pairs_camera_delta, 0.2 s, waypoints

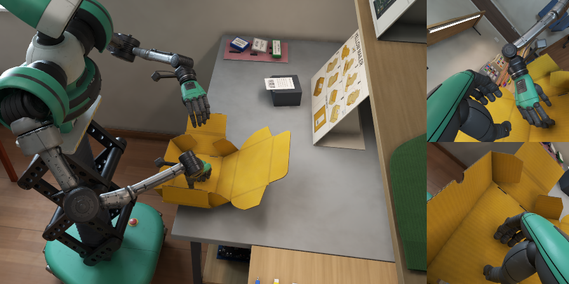R -66 147 1548, 0 77 64, 16 -63 76, 47, tips 15 16 124, 21 77 125, 4 78 125, -12 78 122, -28 80 109. L -63 -68 1515, 21 95 23, -18 -19 96, 43, tips 15 -19 124, 21 -77 125, 4 -77 125, -12 -78 122, -28 -80 109. Base. Camera 2000, -1 -72 -70

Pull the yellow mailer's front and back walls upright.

R: position x=-2 y=+12 z=+3 rotation rx=-1.7 ry=-0.4 rz=+0.4 grip=-3 thumb thumb_x=+0 thumb_y=+0 thumb_z=+0 index index_x=+0 index_y=-6 index_z=+1 middle middle_x=+0 middle_y=-1 middle_z=+0 ring ring_x=+0 ring_y=+0 ring_z=+0 little little_x=+0 little_y=+0 little_z=+0 | L: position x=+7 y=+1 z=+3 rotation rx=+10.5 ry=-10.1 rz=-6.7 grip=+2 thumb thumb_x=+0 thumb_y=+2 thumb_z=+0 index index_x=+0 index_y=+0 index_z=+0 middle middle_x=+0 middle_y=+0 middle_z=+0 ring ring_x=+0 ring_y=-1 ring_z=+0 little little_x=+0 little_y=+0 little_z=+0 | base forward=+0 left=+0 turn_left=+0.0
